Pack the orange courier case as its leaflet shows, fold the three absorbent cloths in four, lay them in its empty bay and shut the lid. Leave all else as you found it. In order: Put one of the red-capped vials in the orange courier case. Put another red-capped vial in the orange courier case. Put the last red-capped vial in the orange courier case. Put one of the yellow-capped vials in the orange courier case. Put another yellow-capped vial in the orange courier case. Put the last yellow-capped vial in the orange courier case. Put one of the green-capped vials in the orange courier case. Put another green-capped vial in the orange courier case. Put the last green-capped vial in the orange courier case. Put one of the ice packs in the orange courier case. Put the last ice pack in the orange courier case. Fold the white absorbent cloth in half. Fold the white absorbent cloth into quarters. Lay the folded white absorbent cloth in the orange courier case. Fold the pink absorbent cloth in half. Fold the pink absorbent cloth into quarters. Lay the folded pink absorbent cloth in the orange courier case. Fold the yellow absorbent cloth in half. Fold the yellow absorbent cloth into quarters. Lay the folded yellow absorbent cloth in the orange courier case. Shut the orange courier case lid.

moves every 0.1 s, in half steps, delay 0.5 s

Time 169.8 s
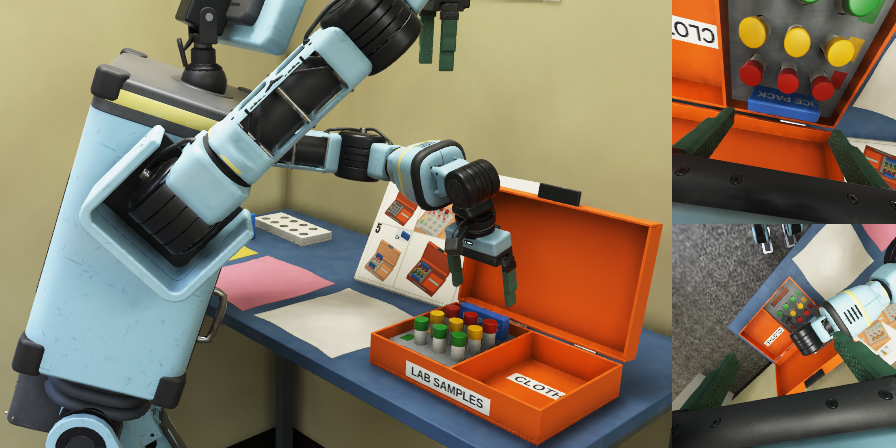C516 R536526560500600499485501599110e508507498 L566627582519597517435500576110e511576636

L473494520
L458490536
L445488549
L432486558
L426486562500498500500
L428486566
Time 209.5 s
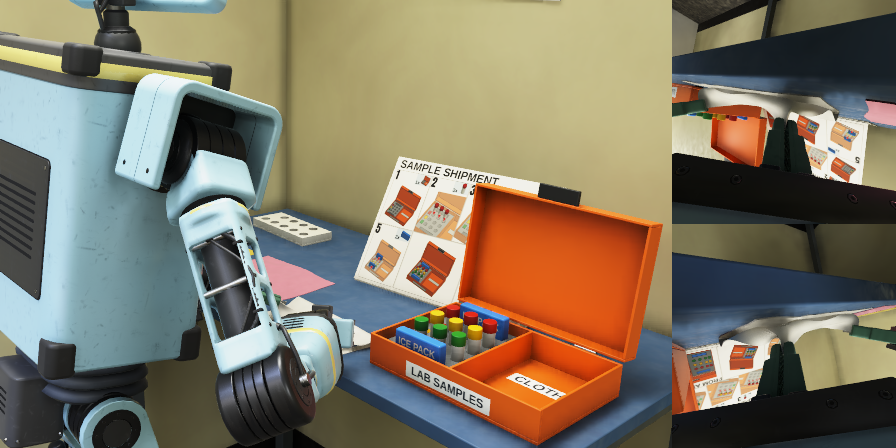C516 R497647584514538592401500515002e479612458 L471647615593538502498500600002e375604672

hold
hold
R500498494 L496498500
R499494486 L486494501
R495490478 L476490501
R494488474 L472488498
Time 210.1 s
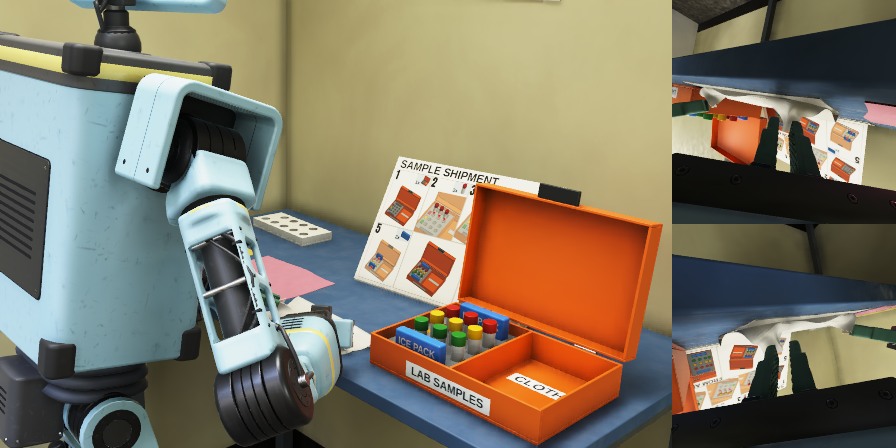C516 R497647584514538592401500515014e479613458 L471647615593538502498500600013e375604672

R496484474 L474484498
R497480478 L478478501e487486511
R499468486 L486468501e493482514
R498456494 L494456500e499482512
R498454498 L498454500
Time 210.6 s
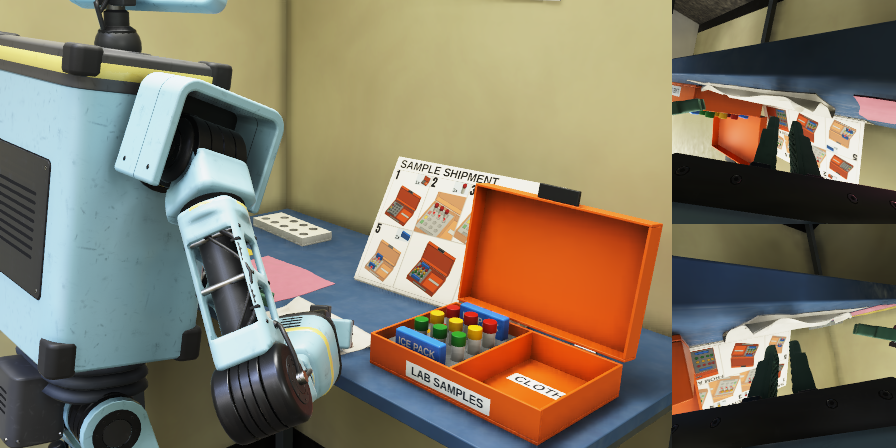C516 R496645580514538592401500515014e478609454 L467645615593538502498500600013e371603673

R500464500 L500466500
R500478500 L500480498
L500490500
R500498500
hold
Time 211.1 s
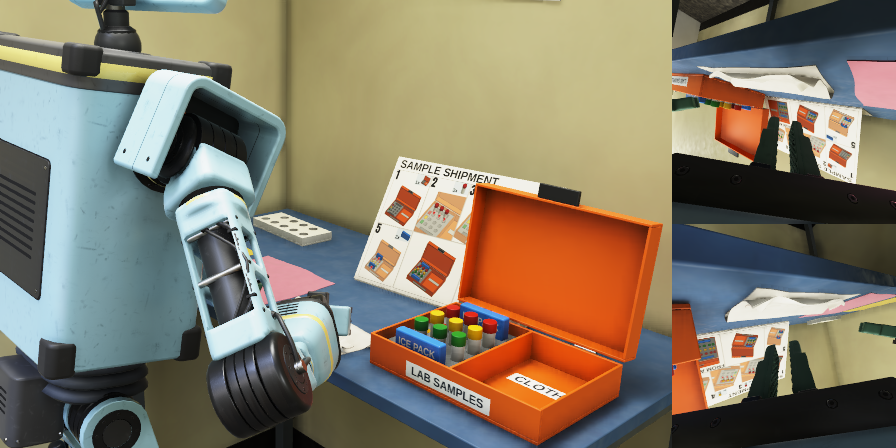C516 R495635576514538592401500515014e479604450 L463635615593538502498500600013e369598676

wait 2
R500500502502500502500
R498498504502500506500
R496496506503500510500
R494494508505502512500
R493494512507502516500
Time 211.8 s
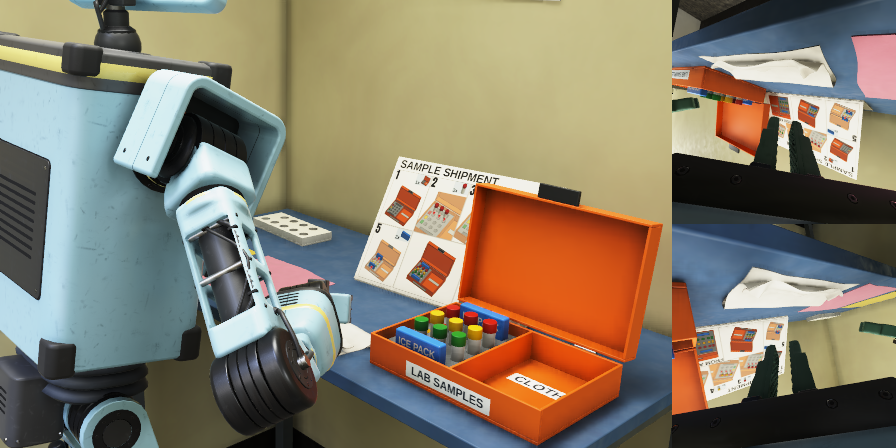C516 R495632576514538592401500515014e479603449 L463633615593537502498500600013e369598676

R491490514509500521500
R491488516511500525500
R491486517510502527500
R489484517512502531500
R489482519514502535500
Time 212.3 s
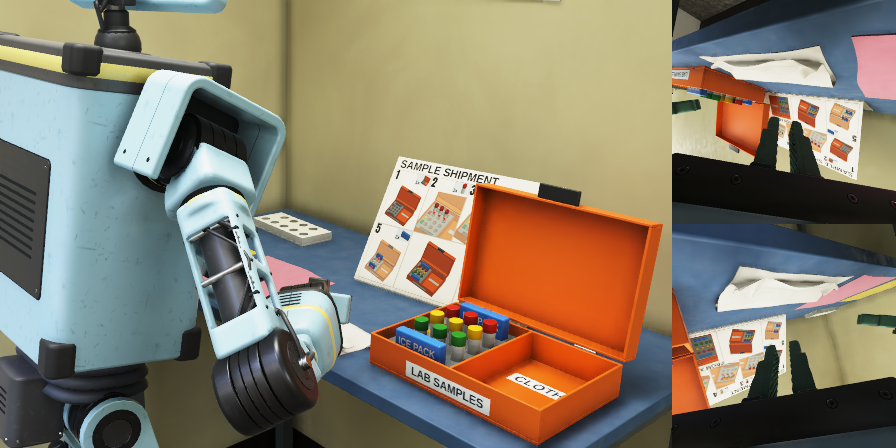C516 R494631578511535593402489516014e480604451 L463633615593537502498500600013e369598676

R491478521514502539500
R491474523516502543500
R493474524515502545500
R495472524515502547500
R499468524517502551500
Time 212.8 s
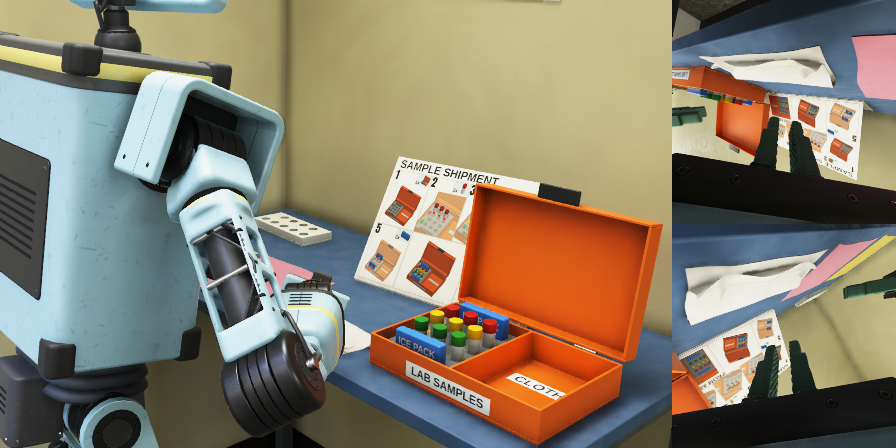C516 R491627583504526596409461515014e482606453 L463633615593537502498500600013e369598676

R500466526517502555500
R504466526517502557500
R509466525516502561500
R513466523514502563500
R519468523514502565500
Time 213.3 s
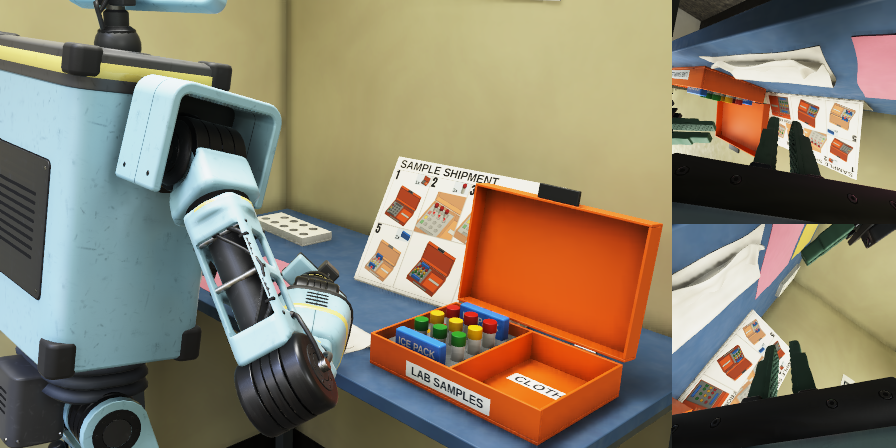C516 R490619590498511599436423507014e486608458 L463633615593537502498500600013e369598676

R523470525514502567500e531500526
R527472526514502567500e532498528
R533476526512504571500e528500528
R537478526512504573500e526500528
R541486524510504573500e526498530
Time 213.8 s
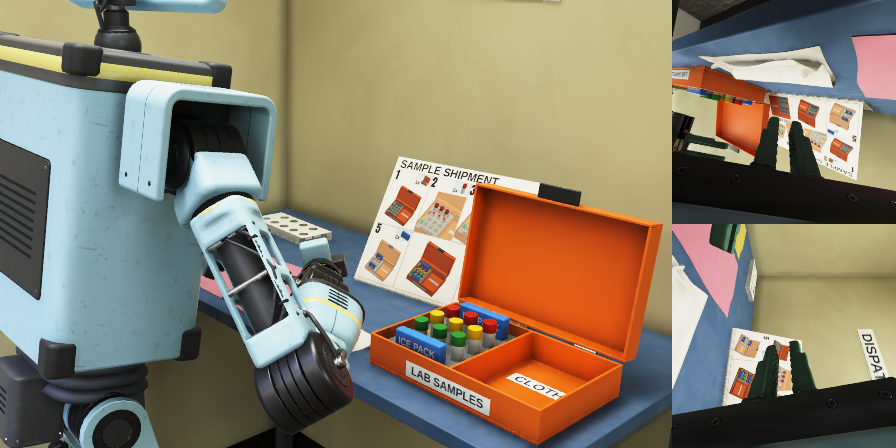C516 R493610597498495600491401494014e491611464 L463633615593537502498500600013e369598676

R543492525508506575500e526496530
R543498527508506575500e528496530
R545506527506506574500e528494530
R545514525504508574500e528492530
R545518523502510574500e528488530
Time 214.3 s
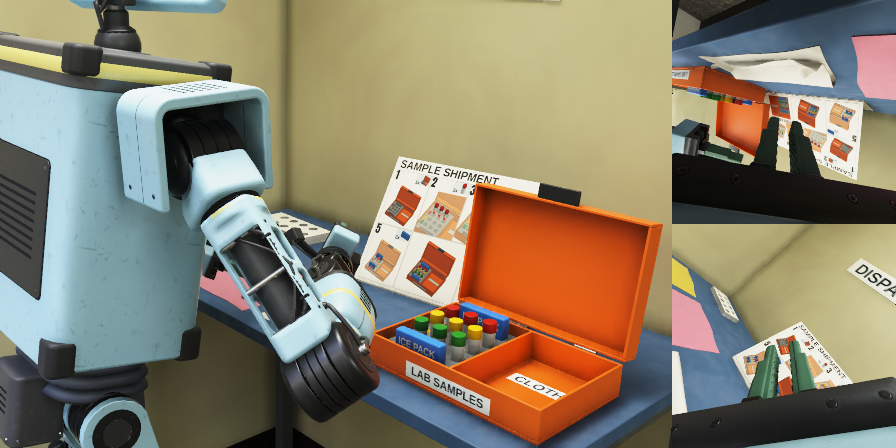C516 R502604604509485598555418482014e499610472 L463633615593537502498500600013e369598676

R543524523500512574500e528486530
R541530520500514572500e530486530
R537538518498514572500e530484530
R533542516494516570500e528482530
R531542514492518568500e526478530
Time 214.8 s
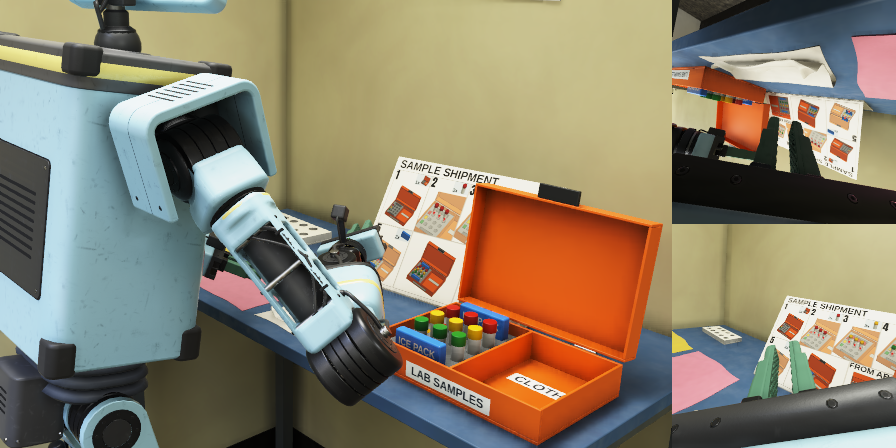C516 R516606612526494596595483473014e507609481 L463633615593537502498500600013e369598676

R523548509492518568500e526478528
R520550505490520566500e526478528
R516550501486522563500e526478528
R510548499486524559500e524474527
R506550492485524557500e523474525
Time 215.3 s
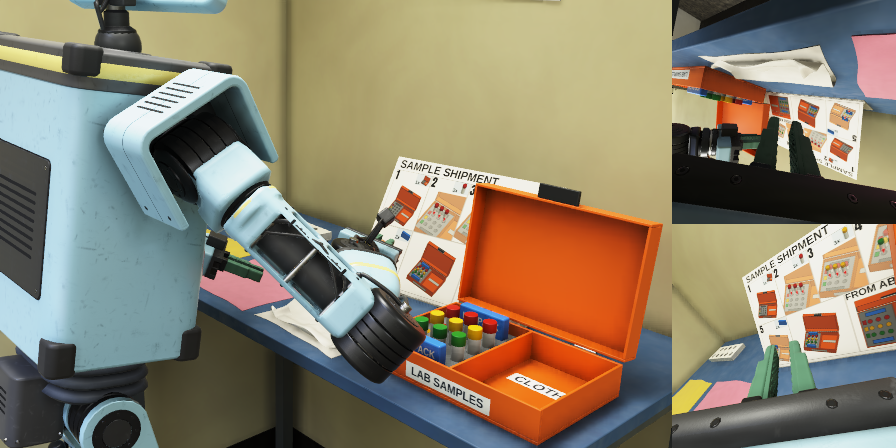C516 R524616616536517592583538460014e515604489 L463633615593537502498500600013e369597676

R503544488483526553500e523474523
R499544484481526551500e523474523
R495538482481526549500e521472521
R493534478479528545500e519472521
R492530473480528541500e517472519
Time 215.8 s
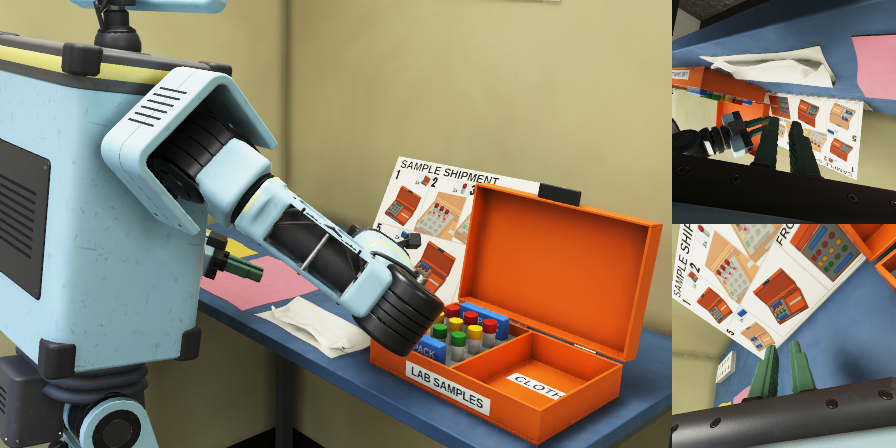C516 R528630616535549580538571440014e521598496 L463633615593537502498500600013e369598676

R490526471480526539500e515472517
R488522471478526537500e515474517
R486516471478526533500e513474517
R486512471478524531500e511476515
R486508471480524527500e511476513
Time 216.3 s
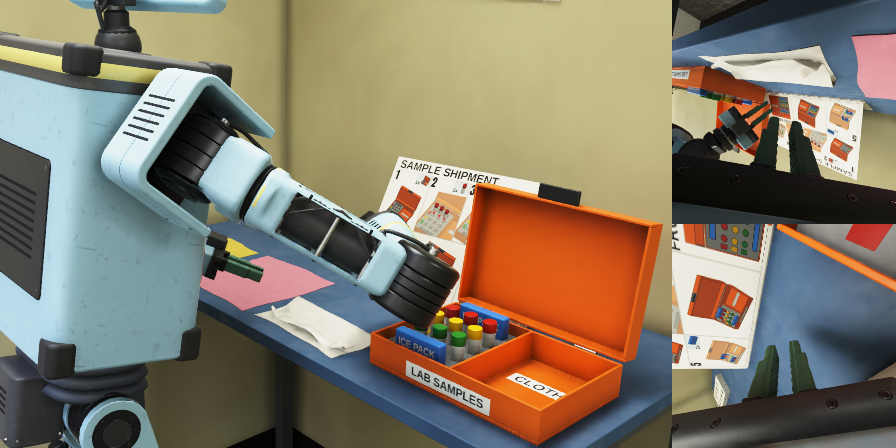C516 R527641610526576560488564424014e527591501 L463633615593537502498500600013e369598676

R486508471481522525500e509478513
R486502473481520523500e509478513
R487498475481520521500e507478510
R485500475483518519500e508482508
R487494479485516515500e508482506
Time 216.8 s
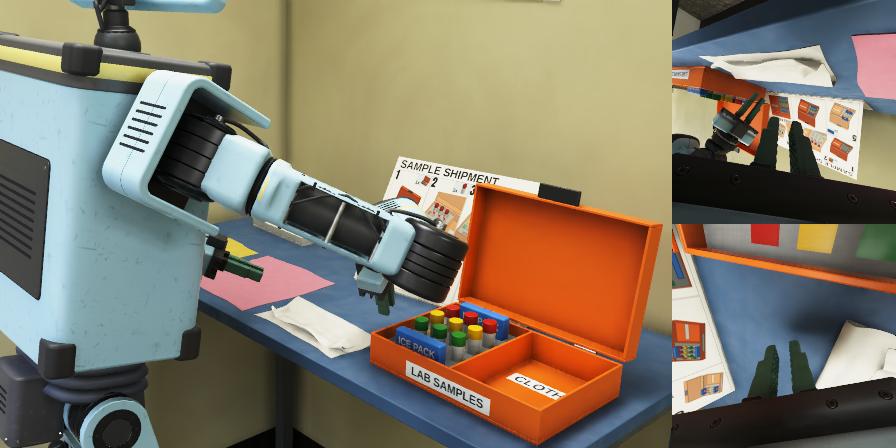C516 R523645602512591539453539421014e530584505 L463633615593537502498500600013e369598676

R489496479485514513500e506486506
R491494483487512511500e504486506
R491496483489510511500e504488506
R493496488491510510500e504490504
R495496490492508506500
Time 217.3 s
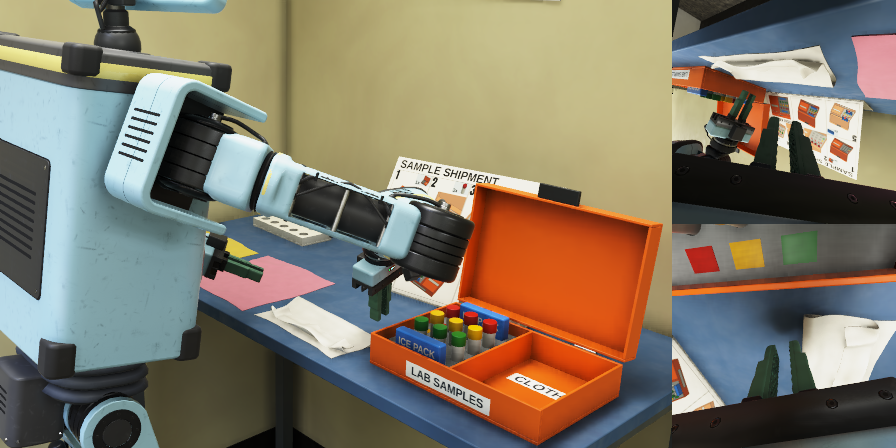C516 R519645595499598521433515427014e532578508 L463633615593538502498500600013e369598676

R496496494494504504500
R496498496496502504500
hold
hold
R500500500500500500512 L504498502502504504512
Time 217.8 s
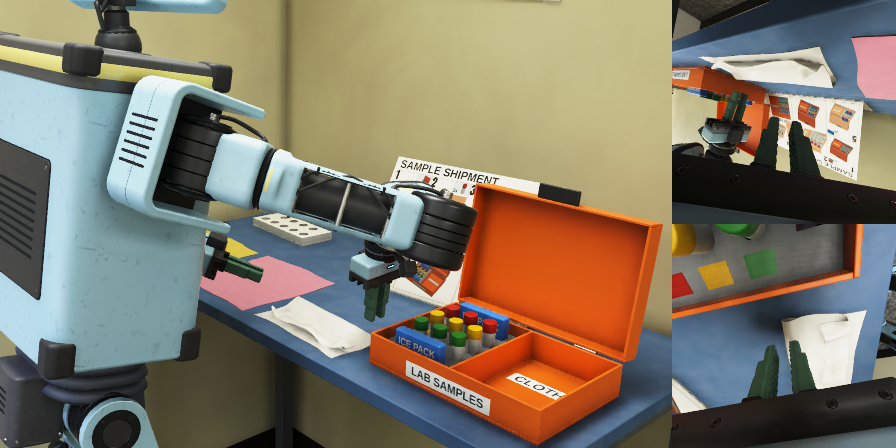C516 R517643591492599511425502434014e533575509 L463633615593537502498500600013e369598676

L508498504504508508500
L512498507507512514500
L516498509509514519500
L517498511509518523500e539442526
L517498513510520527500
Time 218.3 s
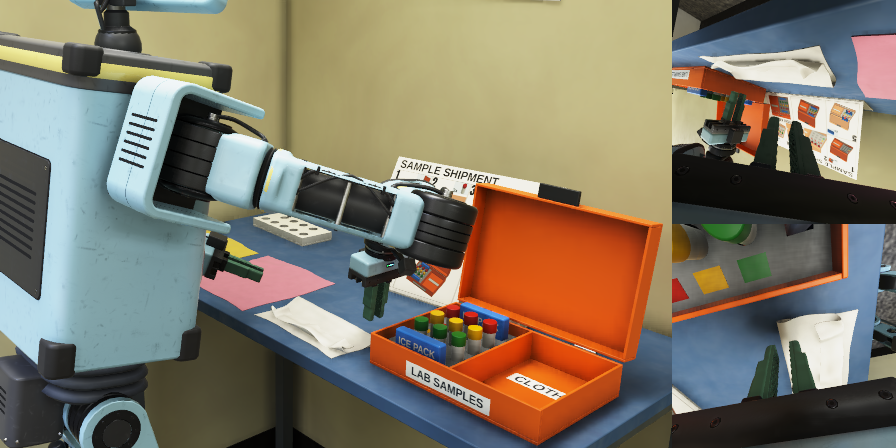C516 R517643590491599510425500434021e533575509 L464633615592539501499500600016e370597677

L519498513510520527500
L519502513510520527500
L517502515511520525500
L515504513511520525500
L515506513510520527500e556422503
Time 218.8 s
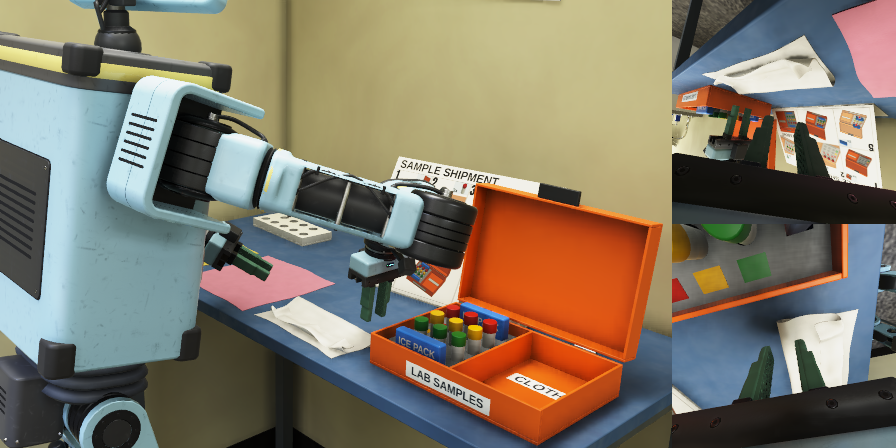C516 R517643590491599510425500434026e533575509 L468632618583555492515492599025e378584683

R502500500 L517506515510520527500e560418498
L517506515510518527500e559420489
L517510517510518527500
L517510517510520527500
L517514517510520527500e560444473
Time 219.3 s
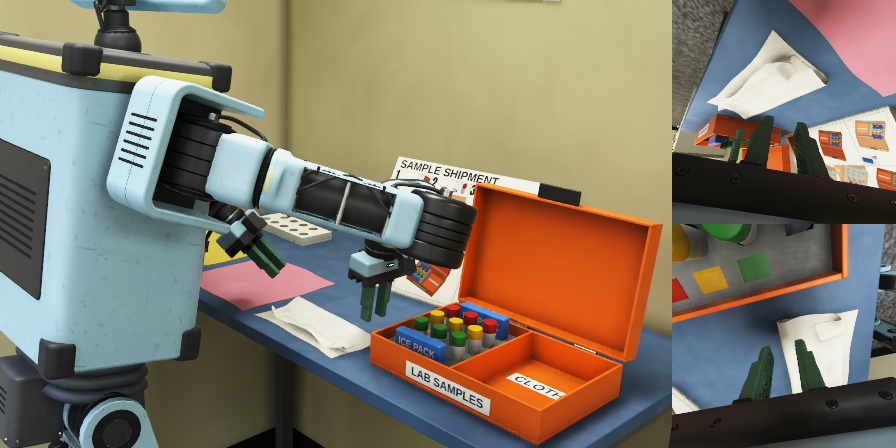C516 R517643590491599510425500434026e533575509 L473633622563576484538488592025e391565686

L517514519510520527500e550466475
L515518517510520527500e543488477
L515516517511520525500e539502478
L513520515511518525500e539510476
L511520515511518525500
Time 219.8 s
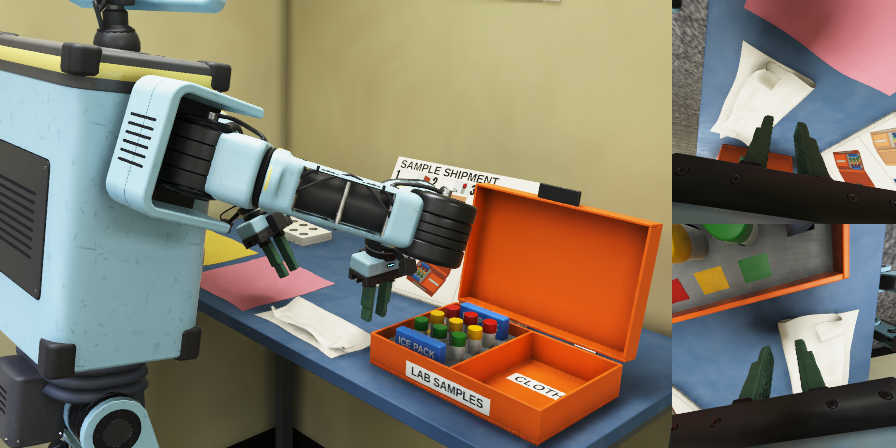C516 R517643590491599510425500434026e533575509 L478636626543589483555490583025e407546681

L511514513509516521500
L508512508505512514500
L506508506504508508500
L504504504502504504500
hold
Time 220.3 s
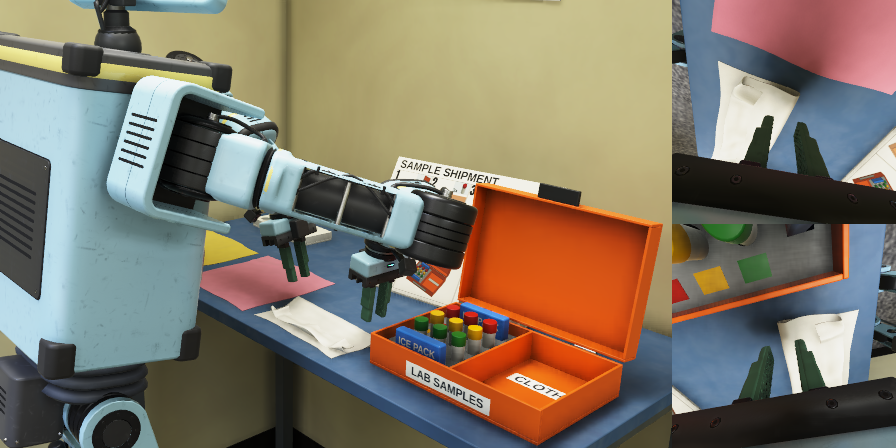C516 R517643590491599510425500434026e533575509 L482641631518598487571496570025e418545674

hold
hold
R500510500 L500510500
R500520500 L500520500
R500528500 L500528500
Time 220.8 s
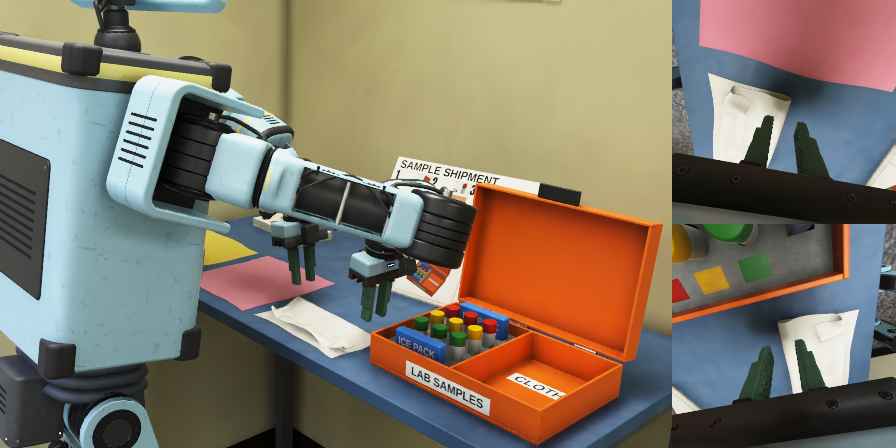C516 R517643590491599510425500434026e533575509 L484643632509599489576500565025e422547672

R500528500 L500530502
R500530498 L500532502
R500530500 L498530500e510514493
R500526500 L500526500
R502520500 L502520500
R500512500 L500512500
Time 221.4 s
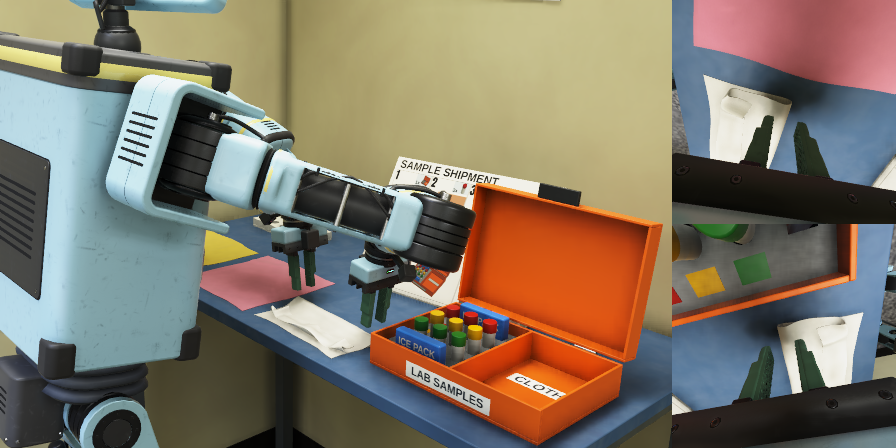C516 R517649590491599510425500434026e532578510 L484649633509599489576500565025e423551671

hold
hold
hold
R500500500500500500494 L500502502500500500495
R502502502500500500489 L502502502500500500489
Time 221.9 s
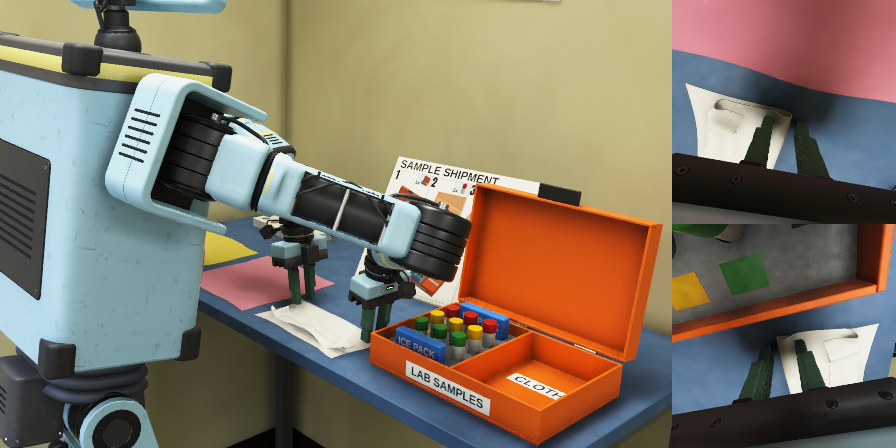C516 R517655590491599510425500434026e532581510 L484655632509599489576500565025e425555670

hold
R502502502500500500492 L502500502500500500493
R502500502500500500492
R502502500 L502502502
R504502502
R504502502500502500495 L502502502
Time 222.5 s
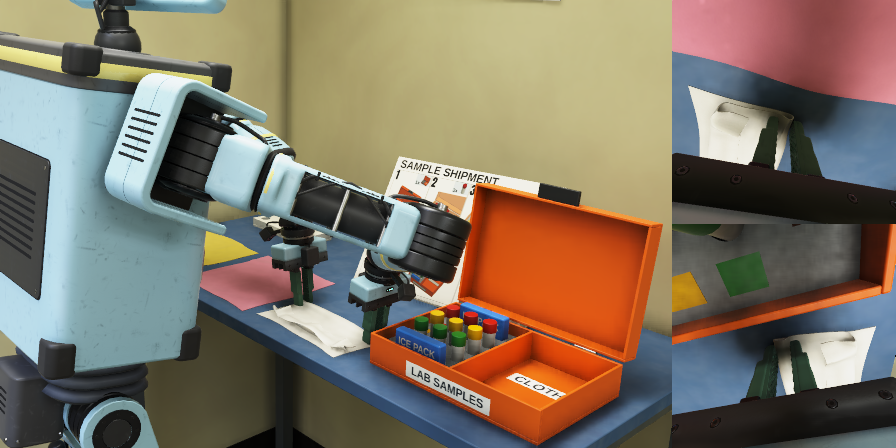C516 R517655590491599510425500434015e532581510 L484655633509599489576500565015e425555670

hold
hold
hold
R502496500 L502498502
R502492500 L502492502
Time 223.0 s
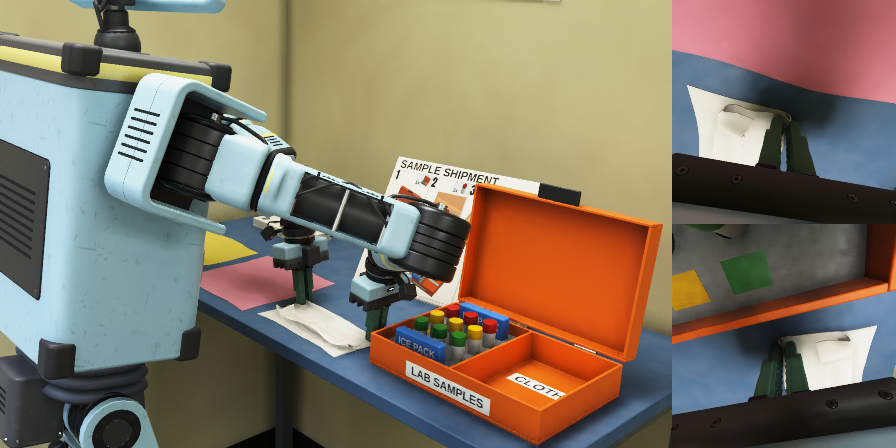C516 R517655591491599510425500434002e532581511 L484655633509599489576500565007e425555670

R502488502 L502488502
R502486502 L500486500502498500495
R500486502 L500488500
R500488502 L502488500
R502488502 L502488500
R502488502 L502488500
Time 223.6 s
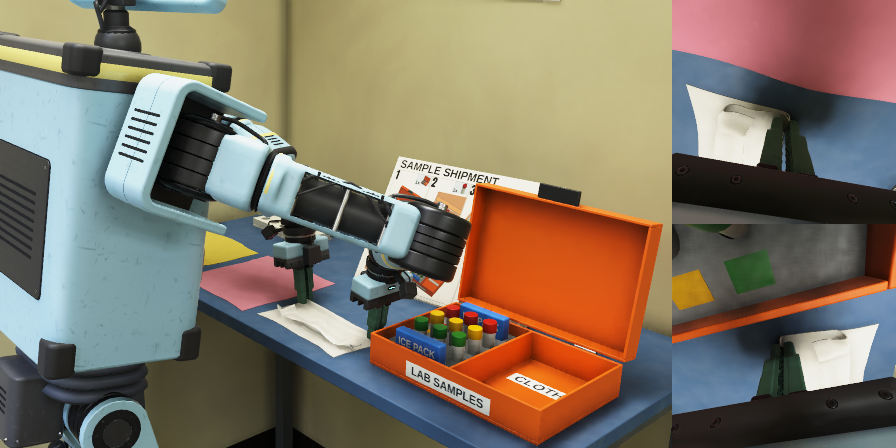C516 R518653591491599511424500435002e532580511 L485653633509599489576500565005e424554670

hold
hold
hold
hold
R504484502e504486502 L502484502
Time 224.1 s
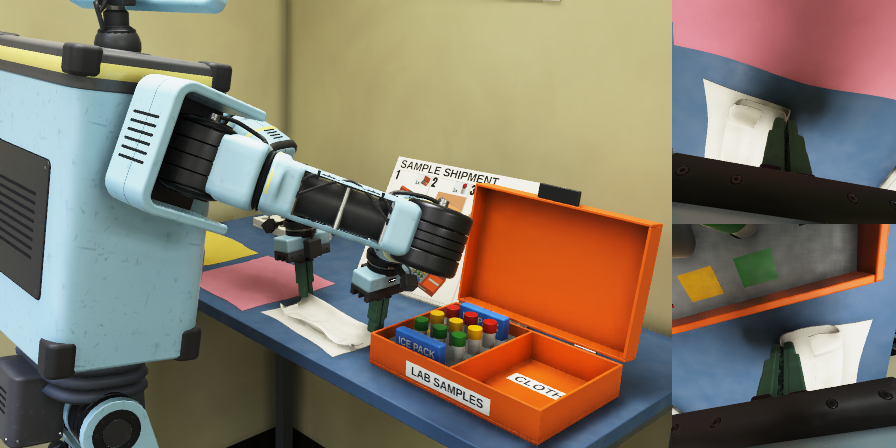C516 R518650592491599511424500435002e532579511 L485650633509599490575499566002e424552671

R508466506 L506468504
R513452513 L511454511
R517448515 L513448513
R521444519 L519444515498500502500e496470502
R525448521 L521448517e498472500
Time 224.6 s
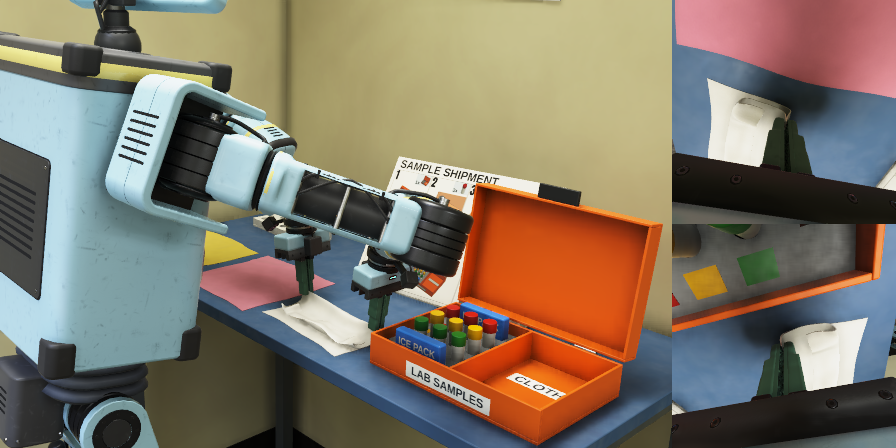C516 R518648592491599510424500435002e533578511 L485648634509599490575500566002e424551671

R529452524 L525450521e498480498
R532452528 L529452526
R534458530 L532456528
R534466530 L532464528
R530470528 L529470524
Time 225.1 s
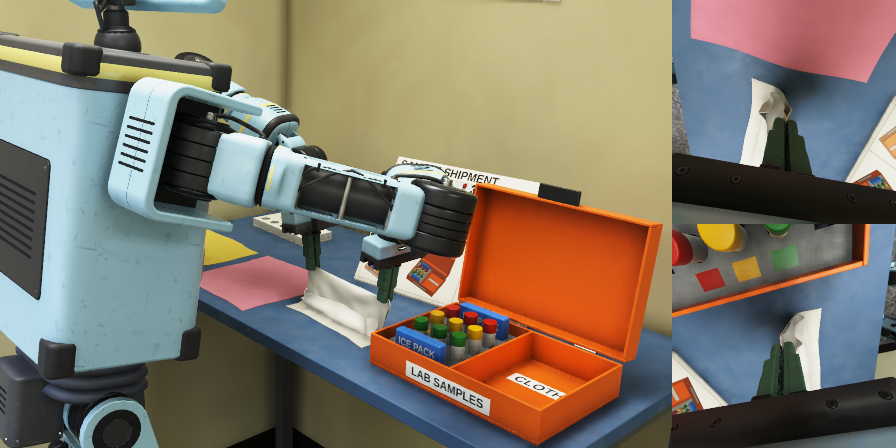C516 R523634596491599510424500435002e534571514 L490635637509599489575501566002e422544671

R523478519 L521480517
R512490509 L510490509
hold
hold
L500500500
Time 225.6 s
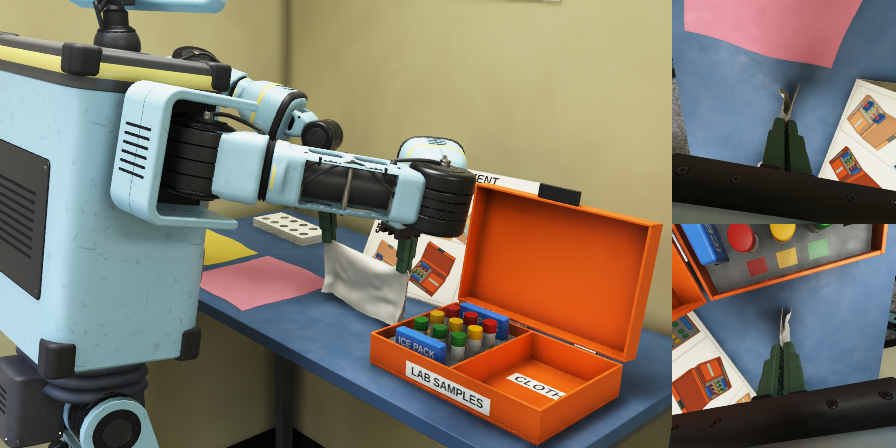C516 R533623605491599510424500435002e534566521 L499623645509599490575500566002e423542670

hold
hold
hold
hold
hold
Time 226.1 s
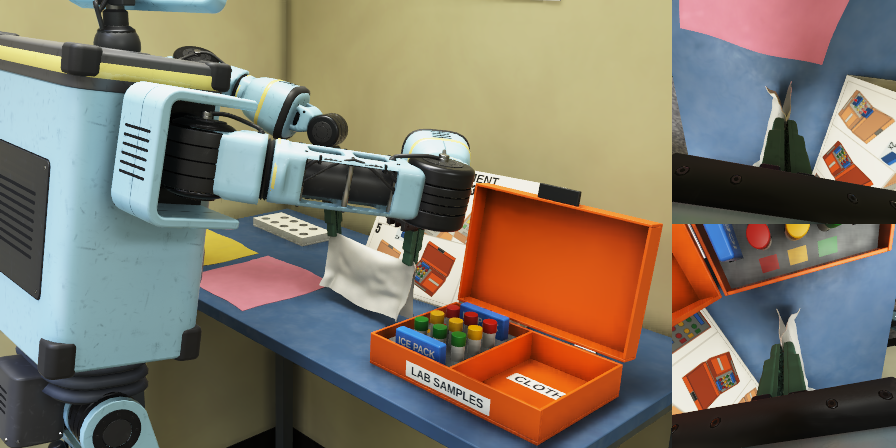C516 R534622605491599510424500435002e534566522 L499622646509599490575500566002e424542670

hold
hold
hold
hold
hold
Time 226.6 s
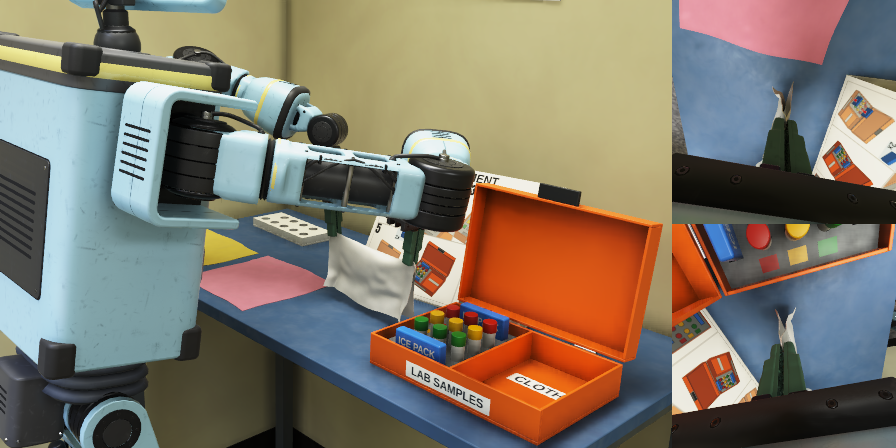C516 R534622605491599510424500435002e534566522 L499622646509599490575500566002e424542670

hold
hold
hold
hold
hold
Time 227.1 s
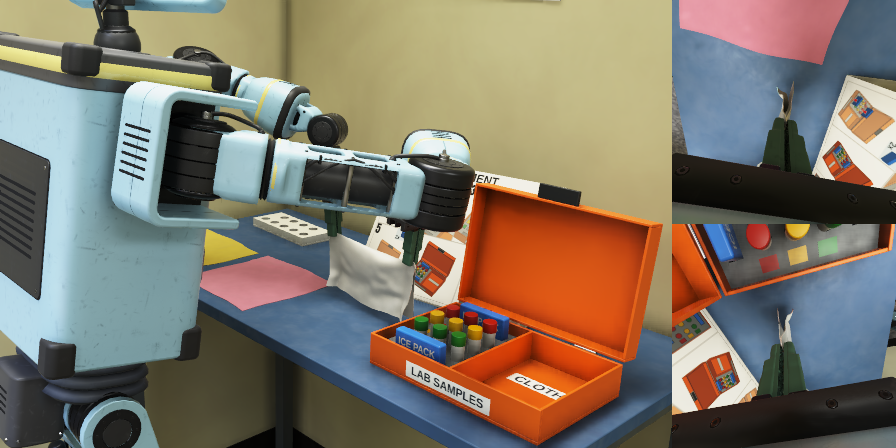C516 R534622605491599510424500435002e534566522 L499622646509599490575500566002e424542670

hold
hold
hold
hold
hold
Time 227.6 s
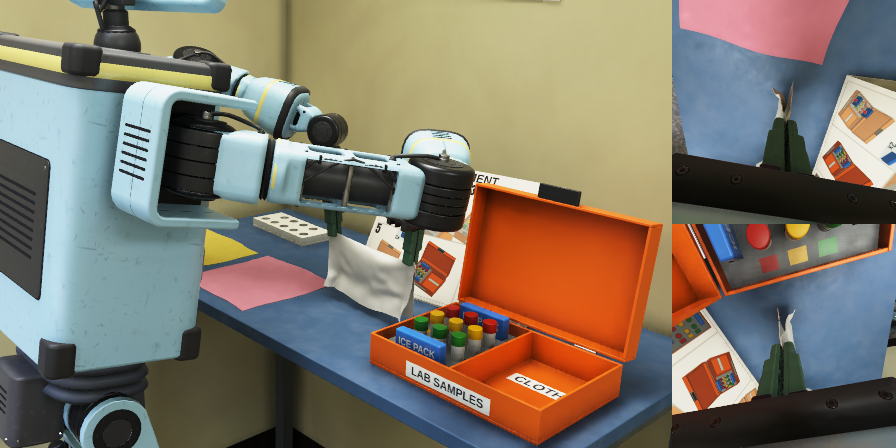C516 R534622605491599510424500435002e534566522 L499622646509599490575500566002e424542670

hold
hold
hold
hold
R502502502 L500502500500500498500
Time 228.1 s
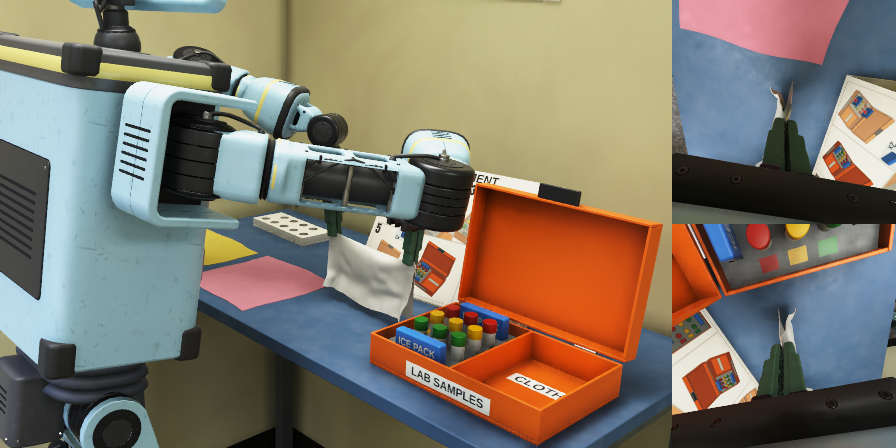C516 R534622605491599510424500435002e534566522 L499622646509599490575500566002e424542670

R502512502504500496500 L502512502504500496500
R500522500506500492500 L502522502506500492500
R496526496509500488500 L496526496509500488500e496492502
R490524491511500487500 L490524491511500487500e494484504
R481520483513500487500 L483520485513500487500
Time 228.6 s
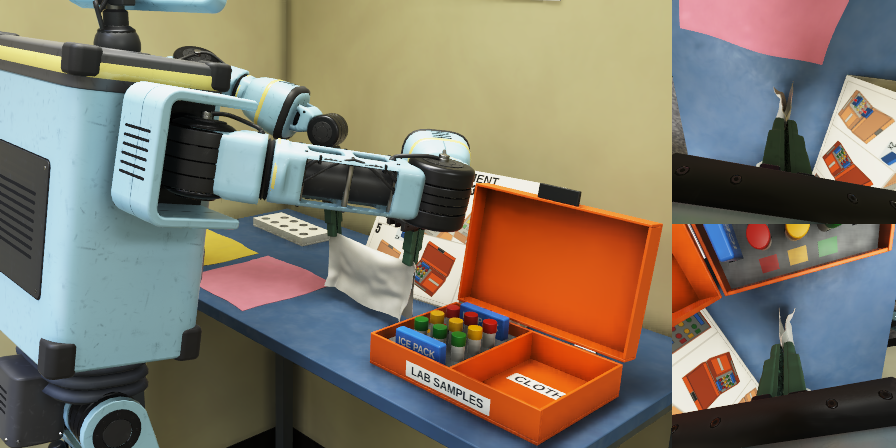C516 R534622606491599510424500435002e534566523 L499622646509599490575500566002e424542670

R475518479513500487500e502504460 L475518481513500487500
R475510477513500487500 L475508479513500487500
R473508476511500489500 L473508476511500489500
R471508474511500489500 L469508474511500489500e492494506
R470506472511500487500 L469504474513500487500e489508511
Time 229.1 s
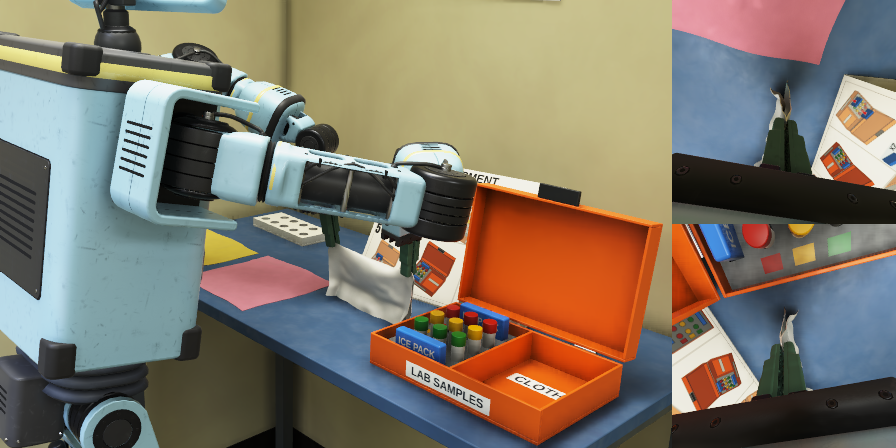C516 R532628604501598519425514435002e535569516 L497629644519598498575487565002e423540671

R468506472511500487500 L469506474513500487500
R469506474511500487500 L471508474513500487500
R473508476511500487500 L475506477513500487500
R477512479511498487500 L477510479511500487500
R479512481511500487500 L479512481511500487500
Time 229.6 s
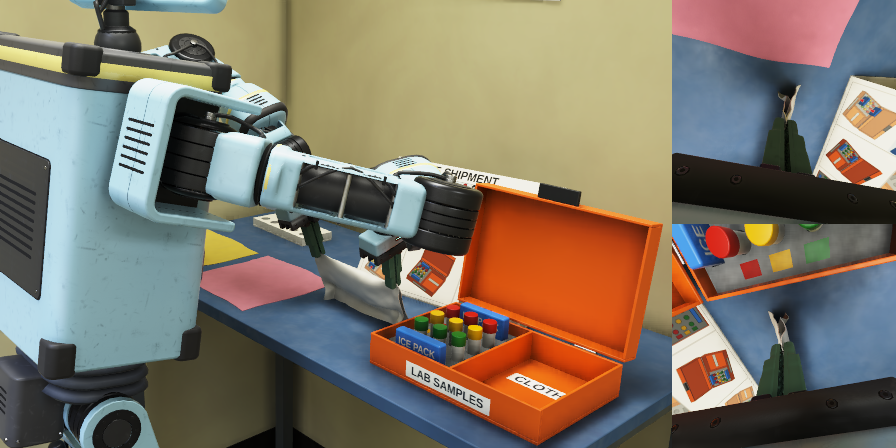C516 R524631597513594530428530438002e534570505 L489631637531595509572470563002e420537672

R479512483511500487500 L479512483513500487500
R481510483511500489500 L481510485511500489500
R487508487508500492500 L487508487506500492500
R492504494 L494504494504500496500
hold
